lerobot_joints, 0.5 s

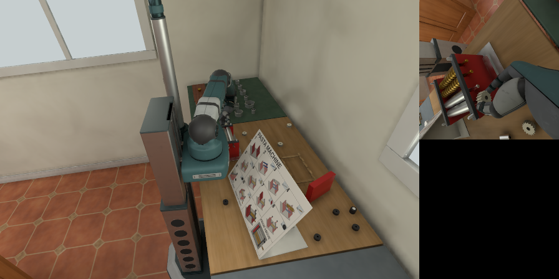R joints -74 74 59 103 -39, 184 388 94, 10 -99 -5, -53 -1 -85, 11, tips 16 28 124, 15 64 125, 7 45 63. Torso joints 732. Base. Camera 89 -711 865, -1 78 -62, 100 -5 -8
{"j1.pos": -73.7, "j2.pos": 74.4, "j3.pos": 58.9, "j4.pos": 103.2, "j5.pos": -39.2, "grip.pos": 11, "thumb_x.pos": 15.6, "thumb_y.pos": 28.3, "thumb_z.pos": 124.4, "index_x.pos": 15.0, "index_y.pos": 63.8, "index_z.pos": 125.4, "middle_x.pos": 6.6, "middle_y.pos": 44.8, "middle_z.pos": 62.7, "t1.pos": 732.3, "forward.pos": 0.0, "left.pos": 0.0, "turn_left.pos": 0.0}

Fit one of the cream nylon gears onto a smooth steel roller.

{"j1.pos": -73.4, "j2.pos": 73.3, "j3.pos": 61.2, "j4.pos": 101.8, "j5.pos": -39.3, "grip.pos": 0, "thumb_x.pos": 16.9, "thumb_y.pos": 47.7, "thumb_z.pos": 118.7, "index_x.pos": 17.9, "index_y.pos": 45.2, "index_z.pos": 119.2, "middle_x.pos": 6.6, "middle_y.pos": 44.9, "middle_z.pos": 62.7, "t1.pos": 732.2, "forward.pos": 0.1, "left.pos": 0.0, "turn_left.pos": 0.0}
